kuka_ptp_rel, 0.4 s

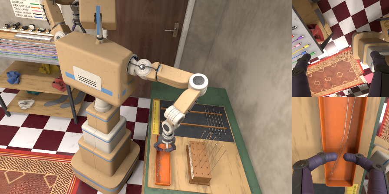R joints 134 81 69 118 68 -5 -42, -150 -528 42, 0 0 -100, -39 92 0, 10, tips 0 -14 130, 0 13 130. L joints -24 133 19 101 -69 35 -146, 348 467 244, 0 0 -100, -1 -100 0, 126, tips 0 75 146, 0 -74 147. Torso joints 541. Base. Camera -798 -649 1030, 68 28 -68, 46 -88 9

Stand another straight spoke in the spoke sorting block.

R: PTP_REL {A1 -0.72, A2 -12.50, A3 7.10, A4 6.23, A5 -7.95, A6 2.74, A7 -13.73}
R: GRIP(10.4)
